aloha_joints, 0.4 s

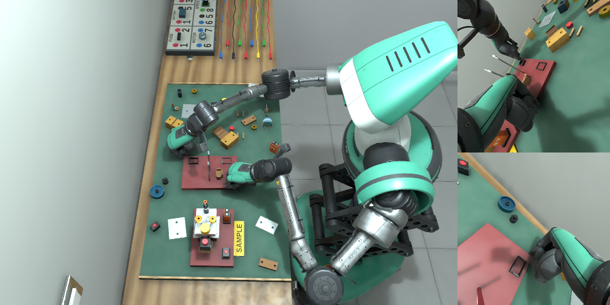R joints 85 13 -57 72 39 -87 39, 670 -28 28, -8 -5 -100, 99 9 -8, 0, tips 21 44 80, 17 51 126, 6 43 74, -10 40 66, -22 39 59. L joints 68 47 -53 130 46 -85 35, 483 83 26, 12 10 -99, -86 51 -5, 0, tips 21 -43 81, 18 -42 123, 6 -43 75, -10 -40 66, -22 -39 59. Torso joints 162. Base. Camera 497 733 1157, 1 -57 -82, -100 -2 0
[1.193, 0.814, -0.933, 2.276, 0.803, -1.487, 0.618, 0.00, 0.021, -0.043, 0.081, 0.018, -0.042, 0.123, 0.006, -0.043, 0.075, -0.010, -0.040, 0.066, -0.022, -0.039, 0.059, 1.479, 0.221, -0.991, 1.253, 0.681, -1.514, 0.681, 0.00, 0.021, 0.044, 0.080, 0.017, 0.051, 0.126, 0.006, 0.043, 0.074, -0.010, 0.040, 0.066, -0.022, 0.039, 0.059, 0.162, 0.000, 0.000, 0.000]

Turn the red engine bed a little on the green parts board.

[1.197, 0.868, -0.921, 2.246, 0.838, -1.433, 0.575, 0.00, 0.021, -0.044, 0.080, 0.016, -0.056, 0.127, 0.006, -0.043, 0.074, -0.010, -0.040, 0.066, -0.022, -0.039, 0.059, 1.438, 0.299, -0.975, 1.379, 0.693, -1.553, 0.700, 0.00, 0.021, 0.045, 0.080, 0.018, 0.044, 0.123, 0.006, 0.043, 0.074, -0.010, 0.040, 0.066, -0.022, 0.038, 0.060, 0.162, 0.000, 0.000, 0.000]
